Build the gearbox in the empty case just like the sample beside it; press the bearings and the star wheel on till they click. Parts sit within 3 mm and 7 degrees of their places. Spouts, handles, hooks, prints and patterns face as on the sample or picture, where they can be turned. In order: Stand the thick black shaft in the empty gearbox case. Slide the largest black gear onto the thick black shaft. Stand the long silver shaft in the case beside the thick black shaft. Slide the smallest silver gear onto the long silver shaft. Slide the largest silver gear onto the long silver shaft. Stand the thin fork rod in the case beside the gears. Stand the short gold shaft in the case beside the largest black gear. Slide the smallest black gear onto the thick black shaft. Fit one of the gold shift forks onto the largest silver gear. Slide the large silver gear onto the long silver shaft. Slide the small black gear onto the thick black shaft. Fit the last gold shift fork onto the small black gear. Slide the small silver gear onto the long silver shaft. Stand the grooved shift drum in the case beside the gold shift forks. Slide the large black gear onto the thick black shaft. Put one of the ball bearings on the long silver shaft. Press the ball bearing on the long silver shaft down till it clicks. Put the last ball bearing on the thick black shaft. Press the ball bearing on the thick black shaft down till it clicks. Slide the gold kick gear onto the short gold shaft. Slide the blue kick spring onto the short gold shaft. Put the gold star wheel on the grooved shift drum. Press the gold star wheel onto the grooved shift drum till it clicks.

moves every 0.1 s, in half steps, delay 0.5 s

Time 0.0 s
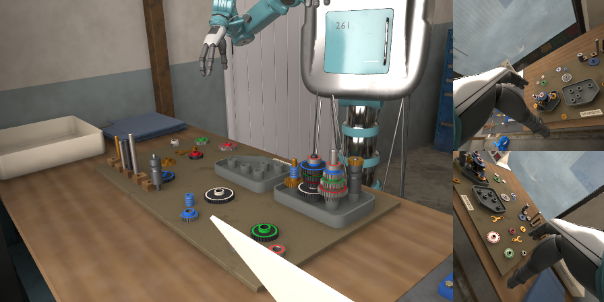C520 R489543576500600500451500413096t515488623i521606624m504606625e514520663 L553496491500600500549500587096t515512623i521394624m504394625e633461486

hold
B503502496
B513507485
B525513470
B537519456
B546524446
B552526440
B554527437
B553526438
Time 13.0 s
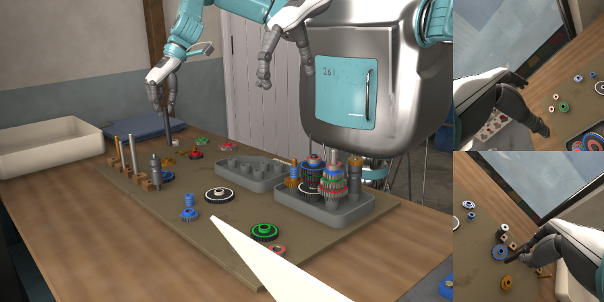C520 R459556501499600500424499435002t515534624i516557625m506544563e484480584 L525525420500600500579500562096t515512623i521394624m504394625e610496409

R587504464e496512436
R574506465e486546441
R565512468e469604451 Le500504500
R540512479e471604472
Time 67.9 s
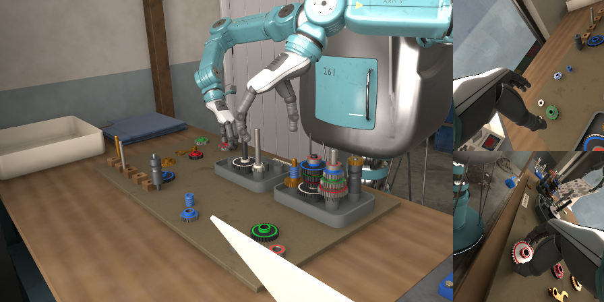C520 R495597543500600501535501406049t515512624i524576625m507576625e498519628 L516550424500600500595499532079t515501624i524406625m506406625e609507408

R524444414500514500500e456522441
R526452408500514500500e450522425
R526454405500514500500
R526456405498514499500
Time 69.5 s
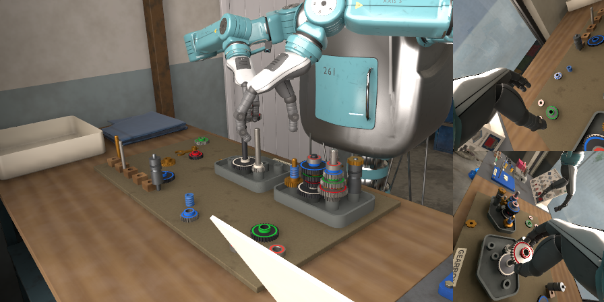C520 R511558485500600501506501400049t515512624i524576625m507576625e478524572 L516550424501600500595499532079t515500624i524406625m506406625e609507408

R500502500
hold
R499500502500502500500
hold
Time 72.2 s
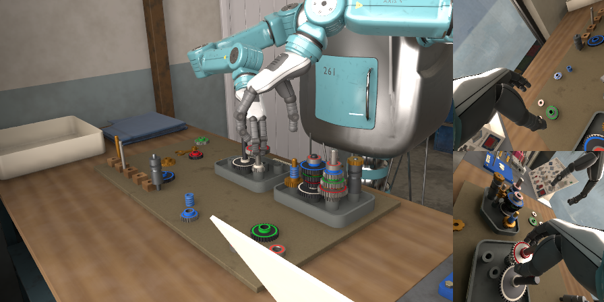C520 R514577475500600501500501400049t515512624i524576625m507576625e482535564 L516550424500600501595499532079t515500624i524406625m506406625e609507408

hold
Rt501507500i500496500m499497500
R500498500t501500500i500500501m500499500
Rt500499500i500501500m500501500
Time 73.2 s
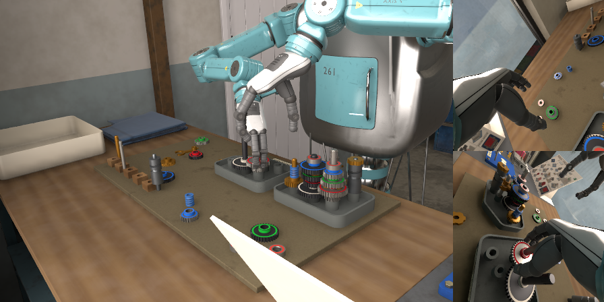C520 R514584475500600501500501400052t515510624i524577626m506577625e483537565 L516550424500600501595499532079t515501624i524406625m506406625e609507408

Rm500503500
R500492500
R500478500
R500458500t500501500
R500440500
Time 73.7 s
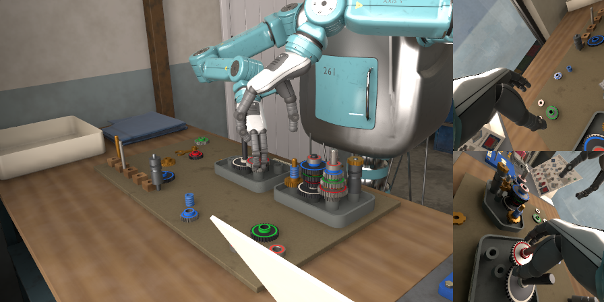C520 R514584475500600501500501400065t515505624i524586626m507585625e483537565 L516550424500600501595499532079t515501624i524406625m506406625e609507408

R500428500
R500422500
R500424500
R500436500
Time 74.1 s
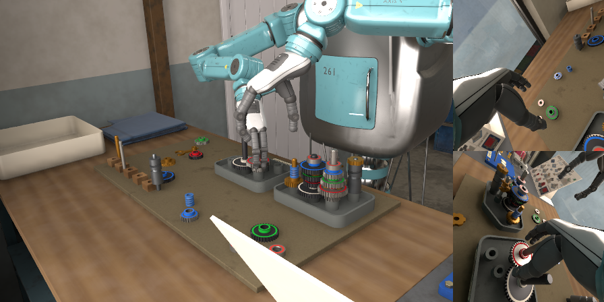C520 R514582475500600501500501400068t515505624i524588626m507588625e482537564 L516550424500600501595499532079t515500624i524406625m506406625e609507408

R500458500
R500480500
hold
hold
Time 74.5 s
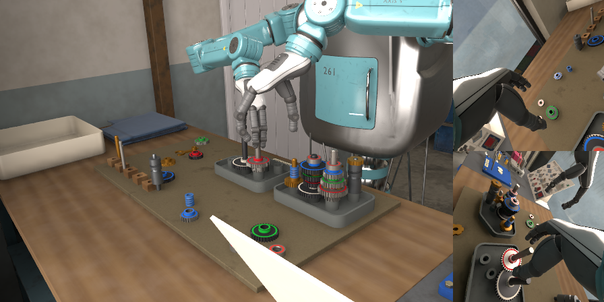C520 R514568475500600501500501400067t515506624i524588626m507588625e481530563 L516550424500600500595499532079t515500624i524406625m506406625e609507408

hold
Rt500499500i499501500m500499500
Rt500496500i497506500m499487496
Rt501489501i495512500m498466480
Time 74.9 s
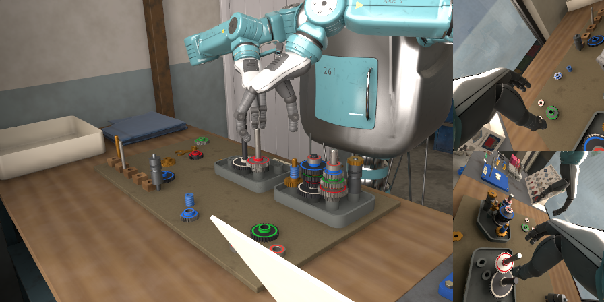C520 R514558475500600501500501400067t515506624i524588626m507588625e480525561 L516550424500600500595499532079t515500624i524406625m506406625e609507408

Rt501485499i494513499m499460462
Rt501487498i494511497m500471459
Rt500492498i496506498
hold
Rm501499494
Rm501500495
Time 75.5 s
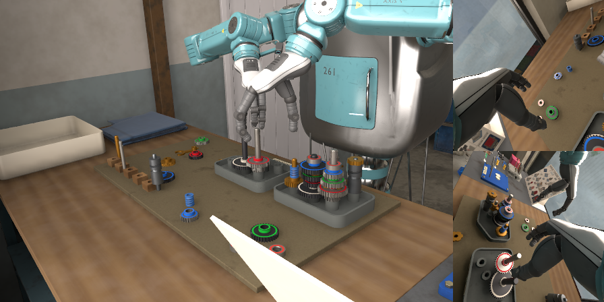C520 R514558475500600501500501400067t515501625i521594626m506572620e480525561 L516550424500600500595499532079t515500624i524406625m506406625e609507408

hold
R488500503t500505502i500489502m500500498
R463502510t500511502i500484502e494492525
R434502520500504500500t500511501i500484501
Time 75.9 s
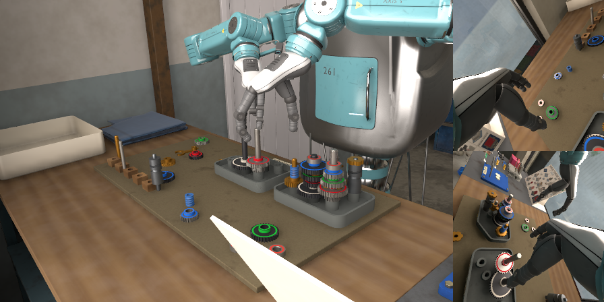C520 R514558475500600501500501400072t515488623i516606624m506544579e480525561 L516550424500600500595499532079t515500624i524406625m506406625e609507408

R411502528500506500500t500512500i500489500
R398504533500506500500t500510500i500489500
R390504534500506500500t500511500i500489500
R388504536500506500500t500512500i500489500
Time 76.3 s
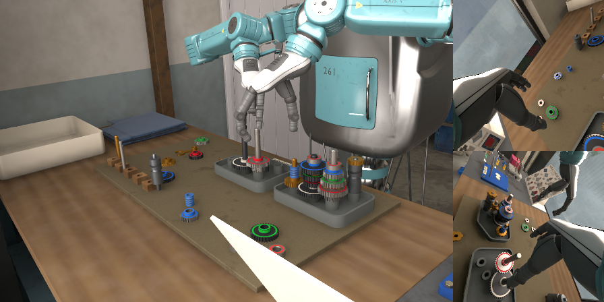C520 R513558475500600501500501400070t515488623i515603624m506544574e480525562 L516550424500600501595499532079t515501624i524406625m506406625e609507408

R388504536500506500500t500511500i500488500
R388506536500506500500t500510500i500495500
R388504533500506500500t500509500i500494500
R390504534500506500500t500510500
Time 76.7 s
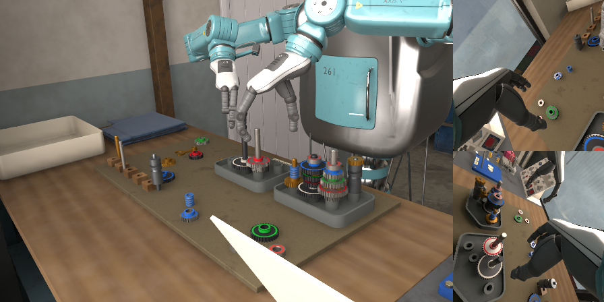C520 R497559480500600501497501400046t515503624i515585626m506543574e478524573 L516550424500600501595499532079t515501624i524406625m506406625e609507408

R390504534499506502500t500501499i500494499e499490509
R388504536500506503500t500501500i500499500
R388504536502508501500t500501500i500499500
R391508533500508500500t500507499i500495499m500500499
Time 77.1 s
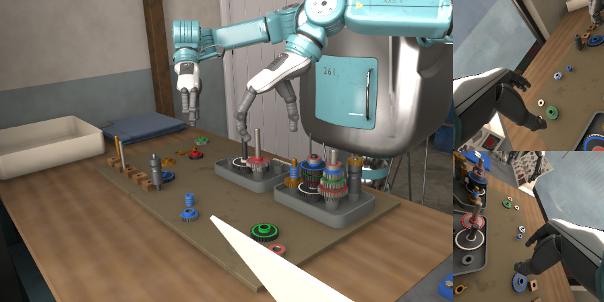C520 R473560487500600501493501400027t515516625i516571626m506543574e478524582 L516550424500600501595499532079t515501624i524406625m506406625e609507408

R391516533499506502500t500502500i499500500m500500501
R406528529500504503500t500502500m500500501
R432544523502504501500m500500501
R461546514
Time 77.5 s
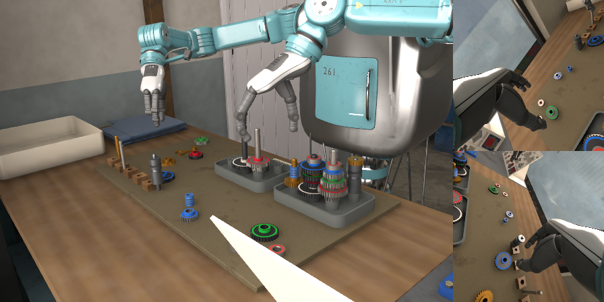C520 R450561495500600500489500401019t515522624i516567625m506543574e478522584 L516550424500600500595499532079t515501624i524406625m506406625e609507408

R484536506
R496520499
hold
R500502500
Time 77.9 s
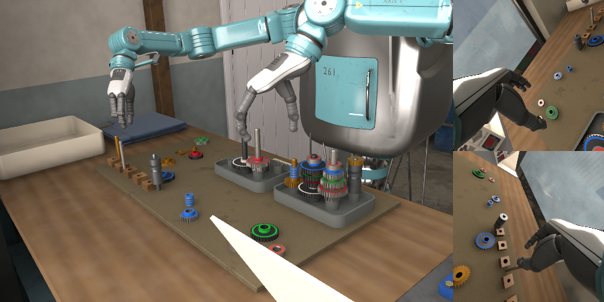C520 R429564501501600500485500401015t515525624i515567625m506543574e478522577 L516550424500600500595499532079t515501624i524406625m506406625e609507408

hold
hold
hold
R500518500499502502500t500505500i501494500
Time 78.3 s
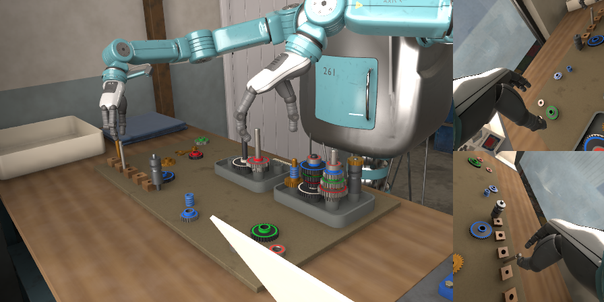C520 R424571503501600501484501401015t515526624i515568626m506543575e478525573 L516550424500600500595499532079t515500624i524406625m506406625e609507408

R500532500
R500532500t500505500i501494500
R498522499t500504500i500494500
R500512500t500504500i500494500
Rt499504500i500494500
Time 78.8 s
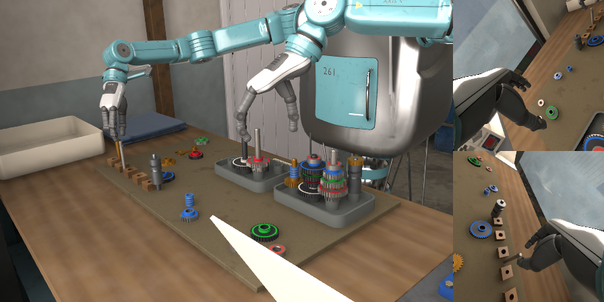C520 R424571503500600501484501401015t515526624i515568626m506543575e478525573 L516550424500600500595499532079t515501624i524406625m506406625e609507408

R500500500t500504500i501494500
Rt500505500i501494500
Rt501503499i501496498m500500499
Rt501508497i501491496m500500497
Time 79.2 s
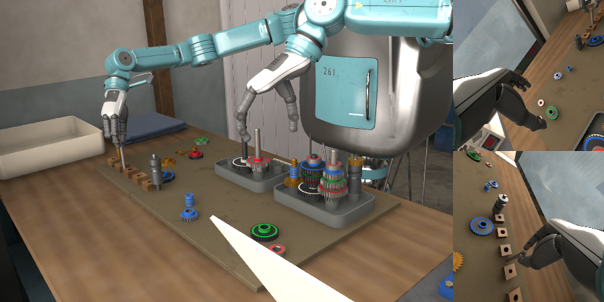C520 R423577503500600500483500402006t516531624i516561626m506543575e479528573 L516550424500600501595499532079t515500624i524406625m506406625e609507408

Rt501513495i502487494
Rm500500497
Rt501513496i502487495m500500497
Rm500500497
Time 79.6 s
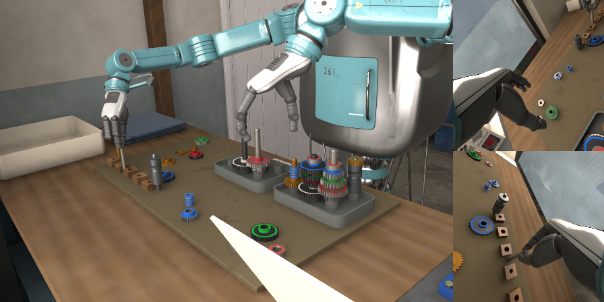C520 R423578503500600500483500402000t515534625i516556627m506543575e479528573 L516550424500600500595499532079t515501624i524406625m506406625e609507408

Rt502513496m500500497
Rm500500497
hold
Rm500500497
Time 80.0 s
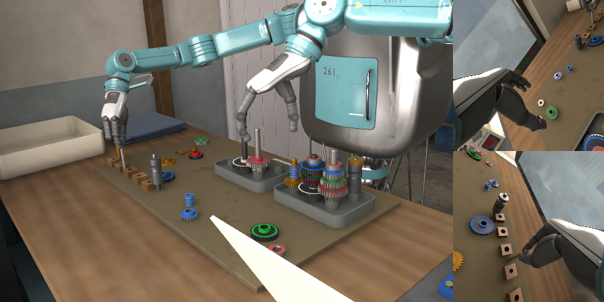C520 R423578503500600500483500402000t515535624i516554625m506543572e479528573 L516550424500600501595499532079t515501624i524406625m506406625e609507408

hold
R500492500m500500497
R500478500
R506456499500498500500
R514434498m500501499e493468517
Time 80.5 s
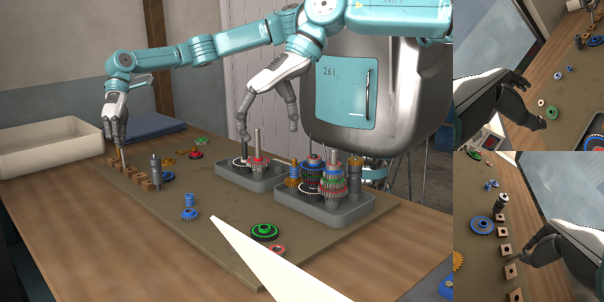C520 R423578503500600500483500402000t515535624i516554625m506544567e479528573 L516550424500600500595499532079t515500624i524406625m506406625e609507408

R536428494500492500500
R567434489500486500500
R592448485500480500500
R604462481500478500500
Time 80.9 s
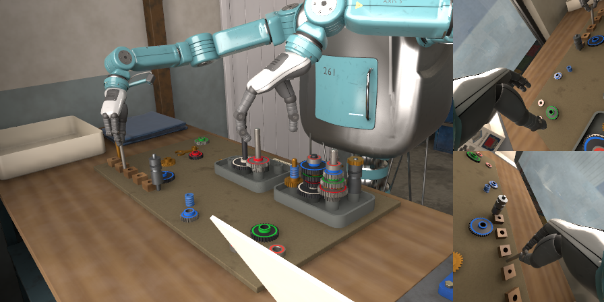C520 R424575503500600500483500401000t515535624i516554625m507544564e479527574 L516550424500600501595499532079t515500624i524406625m506406625e609507408

R608472479500478497500
R610476480500478497500
R610476480501476498500
R607474481500476500500e499490504
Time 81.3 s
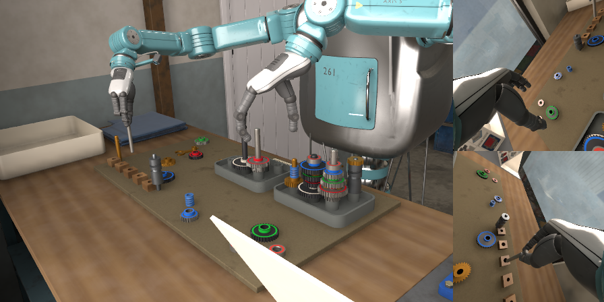C520 R433561501499600500490500401000t515535624i516554625m507545563e478522579 L516550424500600501595499532079t515500624i524406625m506406625e609507408

R608474479500476497500e498488496
R610476480500476497500
R610476480501476498500
R607474481500478500500
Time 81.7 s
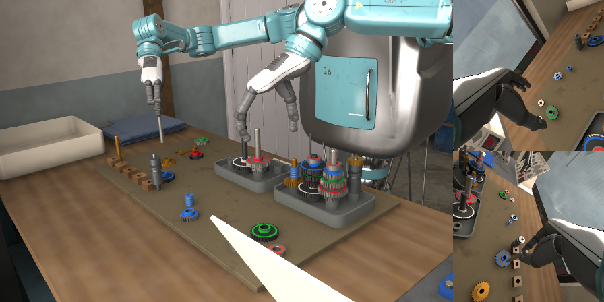C520 R458554497499600500508500400000t515535624i516554625m507545563e478522586 L516550424500600501595499532079t515500624i524406625m506406625e609507408

R608474479500478500500
R608474479500476497500
R608484479500476497500
R607498481500478500500
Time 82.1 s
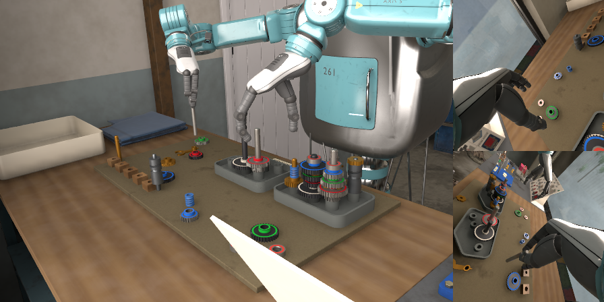C520 R478550493499600500523500403000t515535624i516554625m507545563e478520585 L516550424500600501595499532079t515500624i524406625m506406625e609507408

R593528483500480500500e502508460
R568566487500486500500
R539590493501492498500
R517590497500496497500
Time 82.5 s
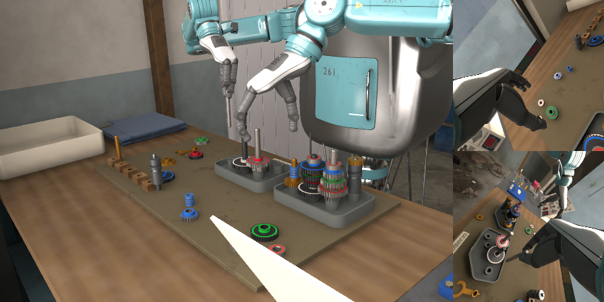C520 R501545489499600500538500408000t515535624i516554625m507545563e477519578 L516550424500600500595499532079t515500624i524406625m506406625e609507408

R504572501
R499550502
R498528499t503513496i502488496
R498514499
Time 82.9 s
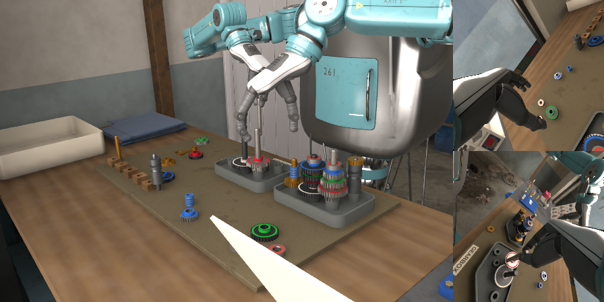C520 R518553486499600500549501413000t515535624i516554625m507545563e478521570 L516550424500600501595499532079t515501624i524406625m506406625e609507408

hold
hold
hold
hold
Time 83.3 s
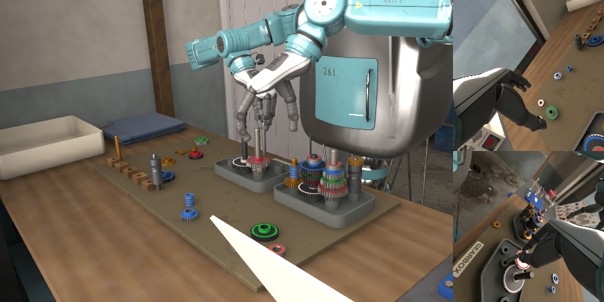C520 R519567486500600500550500414000t515535624i516554625m507545563e479529571 L516550424500600500595499532079t515500624i524406625m506406625e609507408

hold
hold
R500500503497500500500
R498502506494500498500
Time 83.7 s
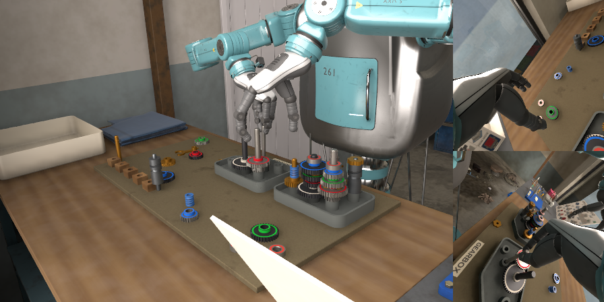C520 R519568485500600500550500413000t516536624i516555626m507545563e479530571 L516550424500600500595499532079t515500624i524406625m506406625e609507408

R498506506492500497500
R499508504495500497500
R500506500
R500506500
R500508500
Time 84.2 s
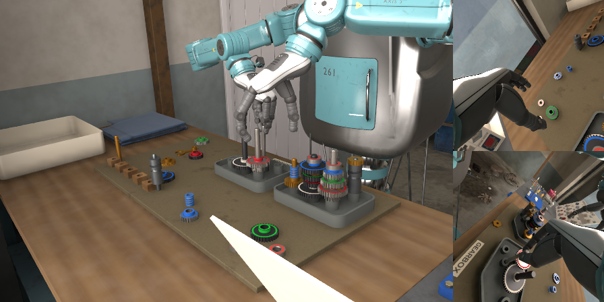C520 R519568486500600498550499414000t516536624i516555626m507545563e479531573 L516550424500600501595499532079t515500624i524406625m506406625e609507408

R500508500
R500508500
R500510500
R500512500
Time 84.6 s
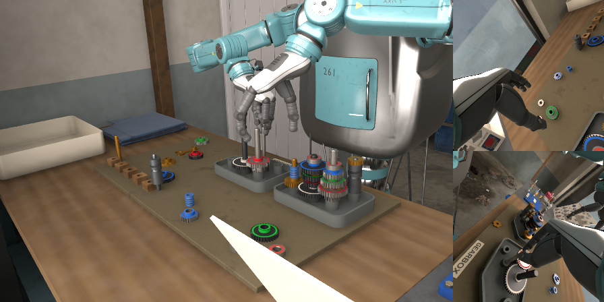C520 R519569486502600495550495414000t516536624i516555626m507545563e480532575 L516550424500600501595499532079t515500624i524406625m506406625e609507408

R500512500
R500512500
R500512500
R500510500
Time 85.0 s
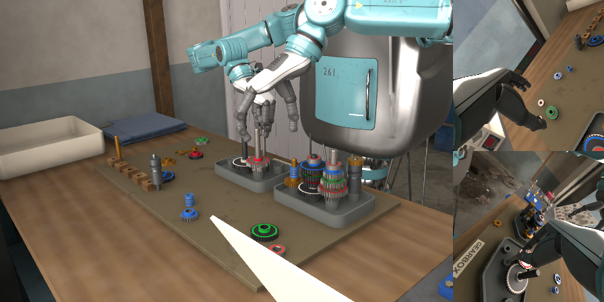C520 R519571486502600496550495414000t516536624i516555626m507545563e480533575 L516550424500600501595499532079t515501624i524406625m506406625e609507408

R500506500
hold
hold
R500500500t501508498i502491497
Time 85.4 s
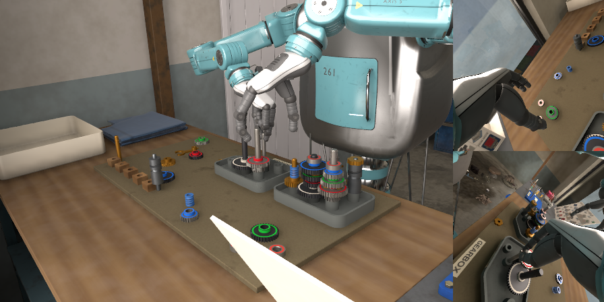C520 R519573486502600495550495414000t516536624i516555626m507545563e480534575 L516550424500600501595499532079t515501624i524406625m506406625e609507408

R500498500t500502499i500498499
Rt500499500i500501500
Rt500499500i499501500
Rt500498500i500502500
Rt501498500i500502500
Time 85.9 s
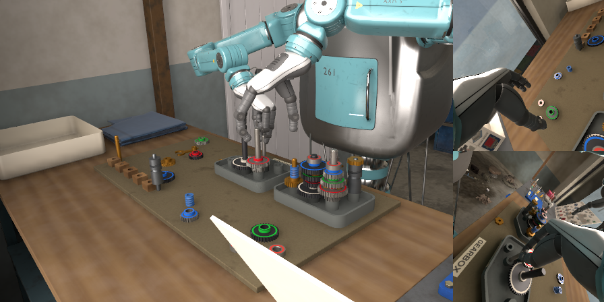C520 R519575486502600495550495414000t516536624i516555626m507545563e481535575 L516550424500600500595499532079t515501624i524406625m506406625e609507408

Rt500493500i499509499m500500502
Rt500494500m500499505
Rt499497500i499506500m500499504
Rm500499506
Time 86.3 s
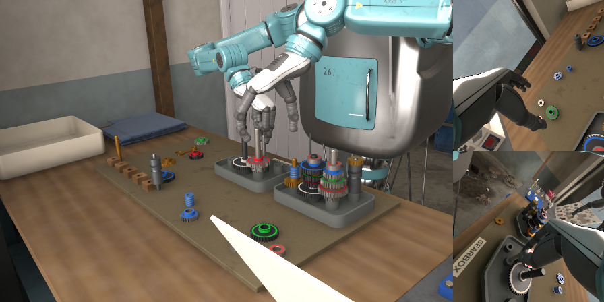C520 R519574486502600496550495414002t516534624i516557626m507545563e480535575 L516550424500600501595499532079t515501624i524406625m506406625e609507408

R500492500t500497500i500504500m500501504
R500478500m500501504
R492458504500502500500t500497500m500500502
R480442508500504500500m499500502
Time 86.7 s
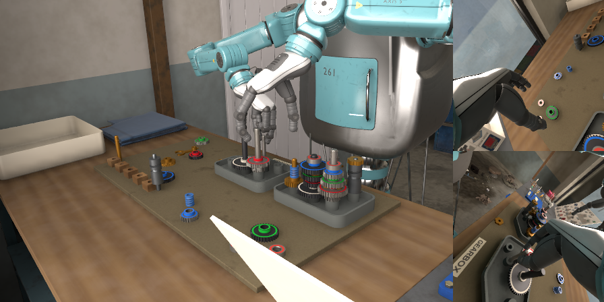C520 R519574486502600496550495414011t516528624i515564625m507544566e480535575 L516550424500600500595499532079t515501624i524406625m506406625e609507408

R454442516500510500500
R425460530502518501500m500500502e494466550
R402480538502524501500e499472563
R395494540502524501500
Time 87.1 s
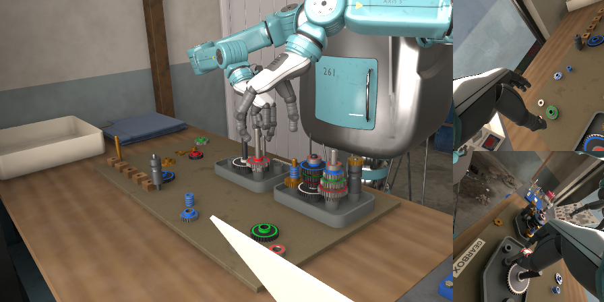C520 R519571486502600496550495414015t515526624i515568625m507544571e480534575 L516550424500600501595499532079t515501624i524406625m506406625e609507408

R395502540503524500500
R395506540503526500500
R395506540502526501500
R397504542502524501500
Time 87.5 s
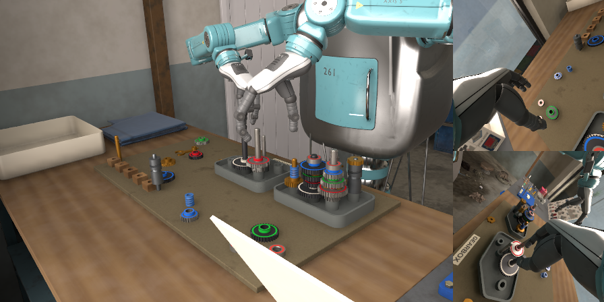C520 R507561491501600496542496409016t515525624i515569625m506544573e479527581 L516550424500600501595499532079t515500624i524406625m506406625e609507408

R395504540502524501500
R395504540500526500500
R395506540502526501500e504490518
R395504540502524501500e502490511
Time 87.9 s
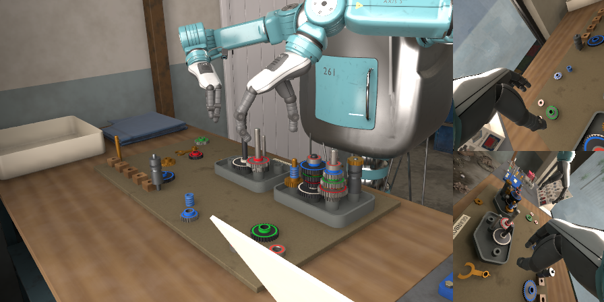C520 R485562499500600497525497403016t515525624i515569625m507544574e480525593 L516550424500600501595499532079t515500624i524406625m506406625e609507408

R395504540502524501500e499492502
R395504540502526501500
R396504539502526501500
R396504539502526501500
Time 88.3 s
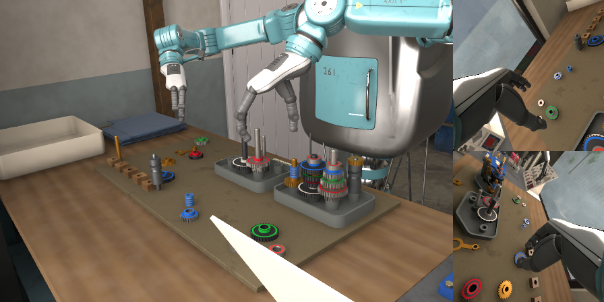C520 R461563509500600498505498400016t515525624i515569625m507544574e482523600 L516550424500600500595499532079t515500624i524406625m506406625e609507408

R395510540502524501500
R396518539502524501500
R412530533502522501500
R437544524502516501500
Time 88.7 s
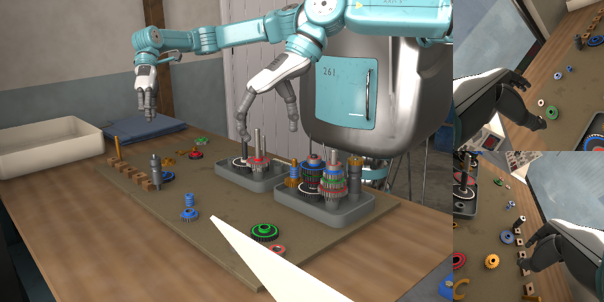C520 R439563517500600499487499401016t515525624i515569625m507544574e481522599 L516550424500600500595499532079t515501624i524406625m506406625e609507408

R464546513502508501500
R485534504
R496518499
R500508500
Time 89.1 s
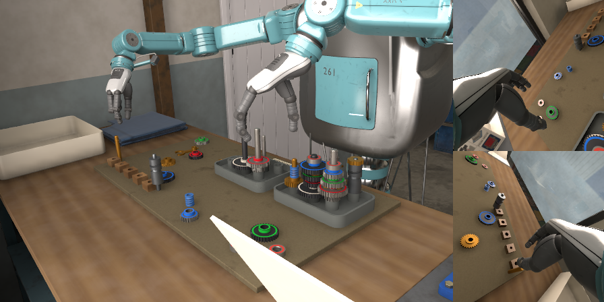C520 R420566525500600499472499404016t515525624i515569625m507544574e480523594 L516550424500600500595499532079t515500624i524406625m506406625e609507408

hold
hold
hold
hold
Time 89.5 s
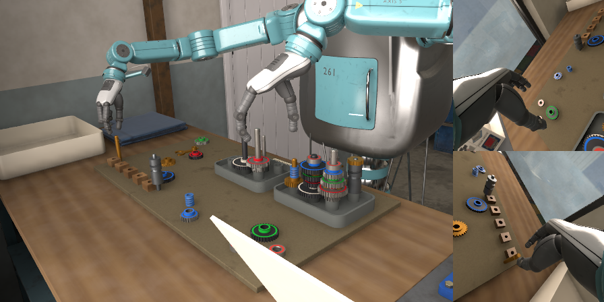C520 R414574527500600500467500406016t515525624i515569625m507544574e479525588 L516550424500600500595499532079t515501624i524406625m506406625e609507408

R500520500500502500500t500505500i500495500
R502538501
R502538501i500495500
R500526500t500504500i500495500
Rt500504500i500495500
Ri501495500
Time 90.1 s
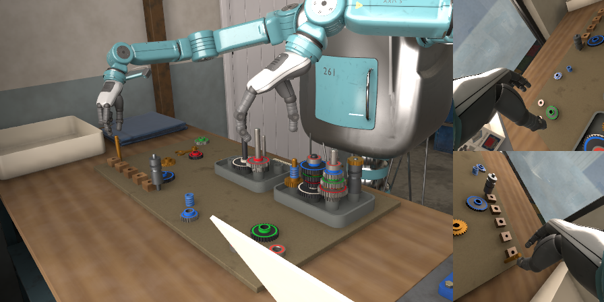C520 R414575527500600500467500406016t515525624i515569625m507544574e479526588 L516550424500600501595499532079t515500624i524406625m506406625e609507408

R500502500t500504500i501495500
Rt500504500i501495500
Rt499504500i500495500
Rt500503499i500496499
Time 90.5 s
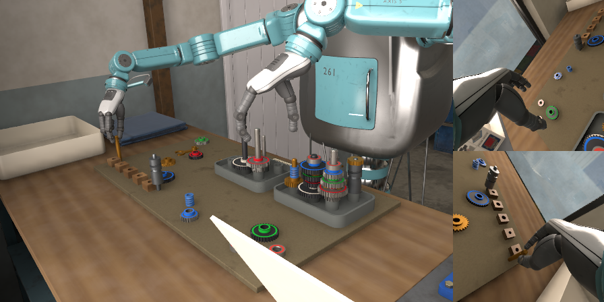C520 R414581527500600500466500406008t515530624i515563625m507544574e480529588 L516550424500600501595499532079t515500624i524406625m506406625e609507408

R500500500t501508497i501492496m500500498
Rt501512495i502488494m500500497
Rt501513495i502488495m500500497
Rt501513496m500500497
